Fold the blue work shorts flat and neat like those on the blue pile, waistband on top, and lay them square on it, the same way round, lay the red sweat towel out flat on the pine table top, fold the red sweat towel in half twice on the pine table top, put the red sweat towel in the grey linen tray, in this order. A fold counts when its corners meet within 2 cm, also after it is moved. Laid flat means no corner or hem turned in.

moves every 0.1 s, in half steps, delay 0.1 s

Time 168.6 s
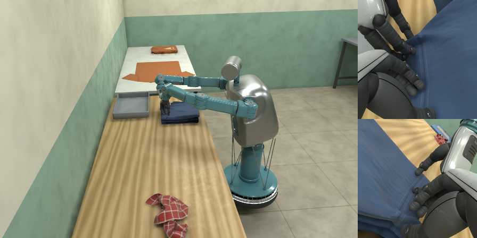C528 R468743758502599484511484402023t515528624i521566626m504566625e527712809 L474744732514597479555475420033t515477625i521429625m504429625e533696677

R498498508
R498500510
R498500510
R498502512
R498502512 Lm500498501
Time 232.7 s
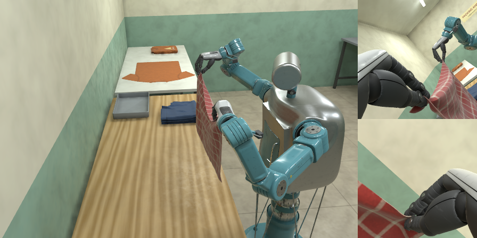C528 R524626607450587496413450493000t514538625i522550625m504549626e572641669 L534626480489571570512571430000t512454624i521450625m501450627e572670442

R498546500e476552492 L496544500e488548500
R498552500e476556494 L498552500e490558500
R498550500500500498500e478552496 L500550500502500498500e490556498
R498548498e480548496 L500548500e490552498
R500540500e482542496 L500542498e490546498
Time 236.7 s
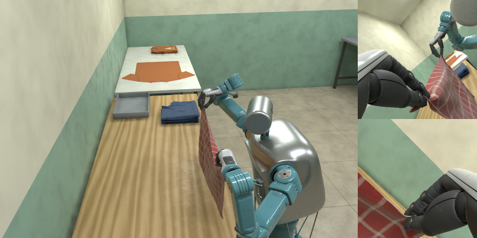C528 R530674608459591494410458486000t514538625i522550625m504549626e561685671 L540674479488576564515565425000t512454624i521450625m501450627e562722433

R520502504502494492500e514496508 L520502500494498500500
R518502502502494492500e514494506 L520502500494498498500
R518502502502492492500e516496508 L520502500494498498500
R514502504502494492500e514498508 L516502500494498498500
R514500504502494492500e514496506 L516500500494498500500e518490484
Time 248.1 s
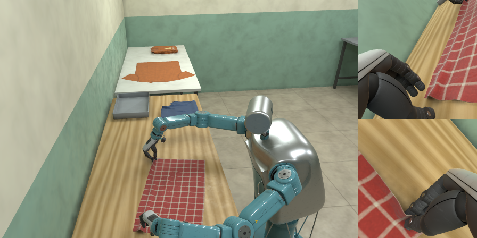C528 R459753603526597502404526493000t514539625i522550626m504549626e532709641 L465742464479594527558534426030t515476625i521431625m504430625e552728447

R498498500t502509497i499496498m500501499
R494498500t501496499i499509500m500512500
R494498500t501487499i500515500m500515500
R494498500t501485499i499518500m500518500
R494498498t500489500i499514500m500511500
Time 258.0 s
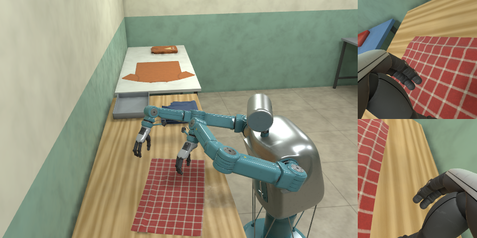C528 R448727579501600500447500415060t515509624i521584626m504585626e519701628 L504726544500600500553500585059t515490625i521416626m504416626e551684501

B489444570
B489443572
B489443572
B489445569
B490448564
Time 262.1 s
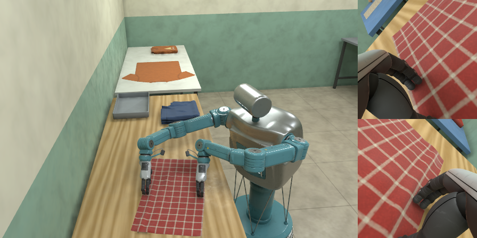C528 R456754541501600500490500400060t515509624i521584626m504585626e495717623 L522754535500600500509500600059t515490625i521416626m504416625e579696515

hold
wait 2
Rt500505500i500497500m500496500 Lt500496500i500503500m500504500
Rt500506500i500496500m500495500 Lt500495500i500505500m500505500
Rm500495500 Lt500495500
Rt500504500i500496500m500494500 Lt500496500i500505500m500505500
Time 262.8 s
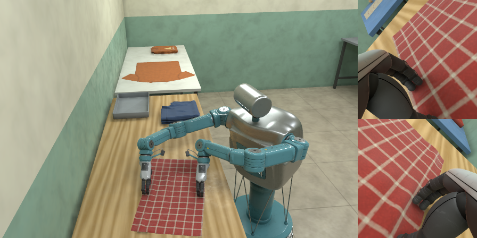C528 R456754541501600500490500400052t515514624i521581626m504581626e495717624 L522754535500600499509501600052t515487625i521420626m504419625e579696515

Rt500504500i500495500m500494500 Lt500496500i500505500m500505500
Ri500495500m500494500 Lt500496500i500505500m500505500
Rt500504500i500494500m500494500 Lt500496500i500505500m500505500
Rt500504500i500494500m500494500 Lt500496500i500506500m500505500
Rt500504500i500494500m500494500 Lt500495500i500506500m500505500
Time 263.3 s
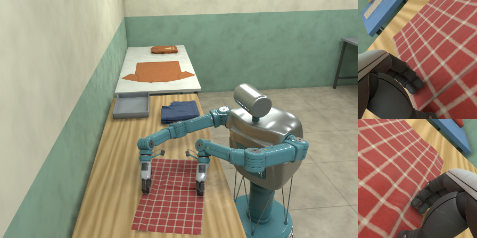C528 R456754541501600500490500400038t515519624i521573626m504572626e495717624 L522754535500600500509500600041t515482625i521427626m504427625e579696515

Rt500504500i500493500m500494500 Lt500495500i500506500m500505500
Rt500504500i500493500m500494500 Lt500495500i500506500m500505501
Rt500505500i500493500m500494500 Lt500494499i500506499m500505500
Rt500505500i500493500m500494500 Lt500494500i500506500m500505500
Rt500505500i500493500m500494500 Lt500494500i500506500m500505500
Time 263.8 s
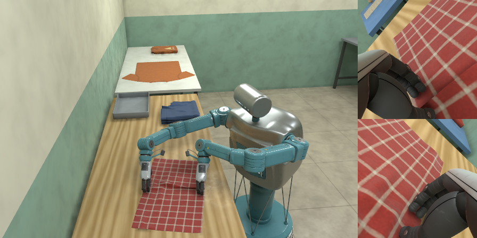C528 R456754541501600500490500400022t515526625i521563626m504563626e495717624 L522754535500600500509500600025t515475624i521436625m504434625e579696515

Rt500505500i500493500m500494500 Li500505500m500505500
Rt500505499i500493499m500494499 Lt500494500i500506500m500505500
Rt500505499i500493499m500494499 Lt500494500i500506500m500505500
Rt500505500i500494500m500494500 Lt500494500i500506500m500505500
Ri500495500m500495500 Lt500494500i500507500m500505500
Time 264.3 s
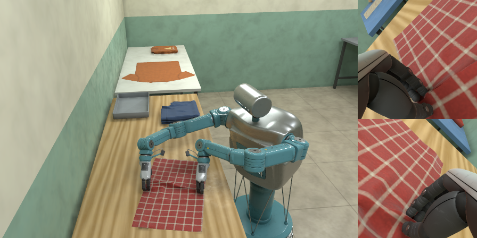C528 R456754541501600500490500400005t516533624i521553626m504554625e495717624 L522754535500600500509500600010t515468625i521444626m504442625e579696515

Rt500504501i500494499m500495500 Lt500493500i500507500m500505500
Rt500505500m500494500 Lt500493499i500508498m500505500
Rt500506500 Lt500492499m500506500
Lt500496499m500506500
Rt500509497i500495498m500496497 Li500502499m500506499
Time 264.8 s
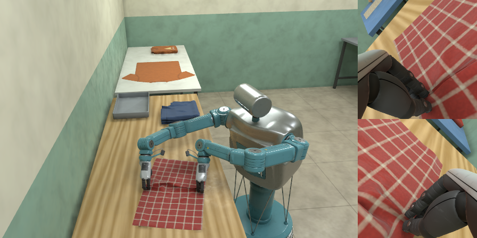C528 R456754541501600500490500400000t515535626i521550625m504549627e495717624 L522754535500600500509500600001t515464626i522449626m504448626e580696515

Rt501516495i499491496m501494496 Lt500491497i499504498m500502498
Rt501521493i498487495m501492496 L500504500t501484495i499508497m500503497
Lt502479493i498512495m500505496
Lt502479493i498513495m500506497
hold
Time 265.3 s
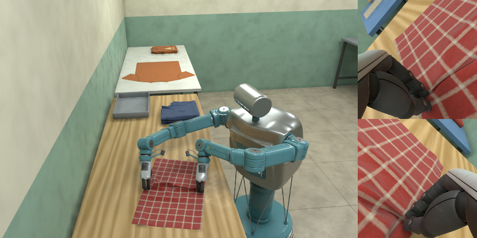C528 R456754541501600500490500400000t515536625i520549625m504548626e495717624 L522754535500600500509500600000t515463625i520449626m504448625e579696515

hold
hold
hold
hold
hold
hold
hold
hold
L500502498
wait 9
R498500500
hold
hold
hold
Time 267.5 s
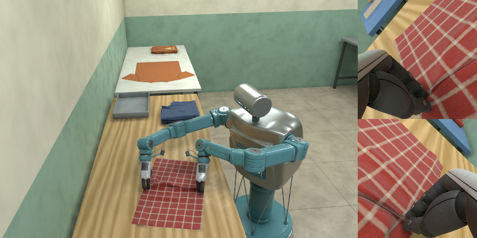C528 R456754541501600500490500400000t515536625i520549625m504548626e495717623 L522754535500600500509500600000t514463625i520449626m503448625e580696515

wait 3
R500498500t502518493i500488495m501495496
Rt501506497i502501500m500506500
R500496498t500487499i502517502m499525502
Rt500477500i501530500m500530501
R500498500t500476500i500527499m500521499
R500498500t500486500m500512498
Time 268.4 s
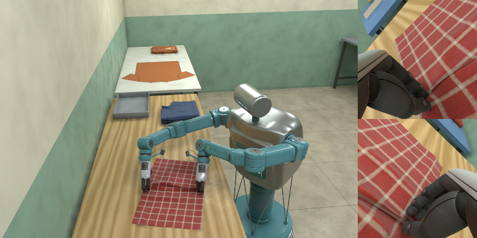C528 R456753541501600500490500400035t515522625i521570627m504573627e495717623 L522754535500600500509500600000t514463625i520449626m503448625e580696515

R500498500
R500498500i500502500
R500498500
R500496500
hold
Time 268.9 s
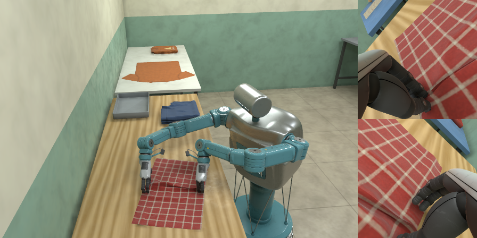C528 R456753541501600500490500400053t515513625i521580625m504580626e495716623 L522754535500600500509500600000t514463625i520449626m503448625e580696515

R498498502
R498498502
hold
R500498500
R500498500
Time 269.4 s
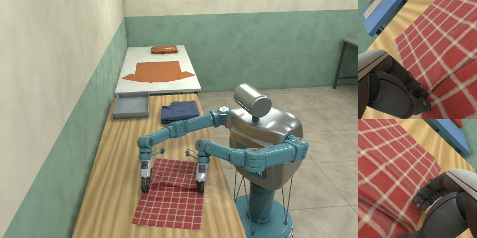C528 R456752542501600500490500400053t515513625i521581625m504580626e495716624 L522754535500600500509500600000t514463625i520449626m503448625e580696515

R500498500
R500498500
R500498500
R500498500
hold
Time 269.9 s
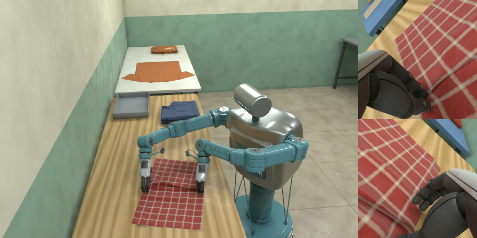C528 R456751542501600500490500400053t515513625i521581625m504580626e495716624 L522754535500600500509500600000t514463625i520449626m503448625e580696515

hold
hold
R500500506500502502500
R500500510498506502500e494500524
R502502512498506500500 L500500500
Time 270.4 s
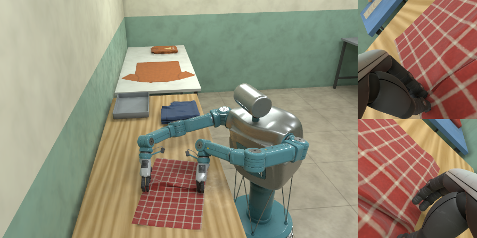C528 R456751543500600500488500401053t515513625i521581625m504580626e494716626 L522754535500600500509500600000t514463625i520449626m503448625e580696515

R502502512498506500500
R502502512498506500500
R500502512498506500500
R500504510498504500500
R500506508
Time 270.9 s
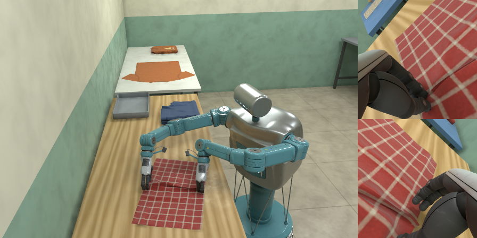C528 R456752546499600498483498401053t515513625i521581625m504580626e493717632 L522754535500600500509500600000t514463625i520449626m503448625e580696515

R502510504
R500514502
R500514502
R500510502
R500506500
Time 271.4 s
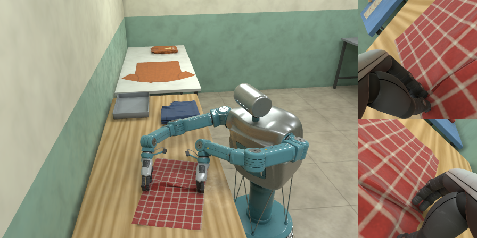C528 R456754547499600497483497402052t515513625i521581625m504580626e493719633 L522754535500600500509500600000t514463625i520449626m503448625e580695515

hold
L500502500
hold
Rt500504500i500497500m500497500
Rt500506500i500495500m500495500
Ri500495500m500495500
Rt500505500i500495500m500494500
R500504498500498500500t500505500i500495500m500494500
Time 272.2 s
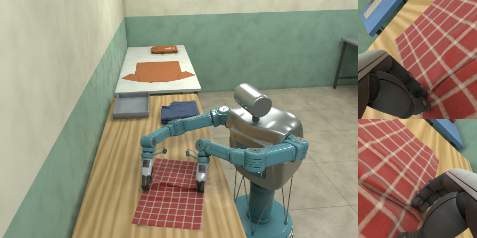C528 R456754547499600498483498401044t515516625i521576625m504575626e493719633 L522754535500600500509500600000t515463625i520449626m503448625e580696515

Ri500495500m500494500
Rt500505500i500495500m500494500
R498504498500498500500t500505500i500495500m500494500
Rt500506500i500495500m500494500
Rt500506500i500495500m500494500
